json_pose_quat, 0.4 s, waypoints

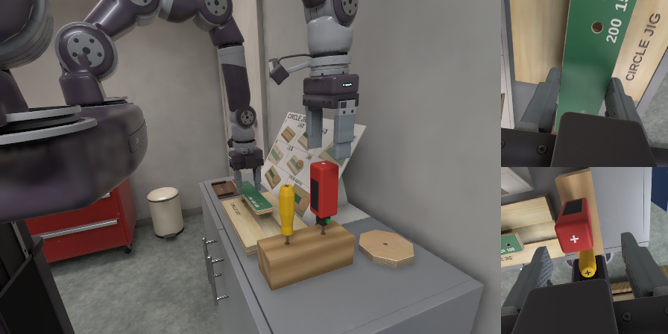R 464 -82 1063, 0 0 -100, -2 -100 0, 75. L 402 232 872, 1 0 -100, -100 -1 -1, 49. Base. Camera 192 -465 1183, 29 90 -32, 94 -32 -7
{"right": {"position": [0.464, -0.082, 1.063], "rotation": [0.000, 1.000, -0.009, 0.002], "gripper": 0.075}, "left": {"position": [0.402, 0.232, 0.872], "rotation": [0.005, -0.709, 0.705, -0.002], "gripper": 0.049}, "base": [0.000, 0.000, 0.000]}

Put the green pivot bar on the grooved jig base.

{"right": {"position": [0.464, -0.081, 1.062]}, "left": {"position": [0.402, 0.215, 0.871], "rotation": [0.013, -0.709, 0.705, -0.011], "gripper": 0.039}}
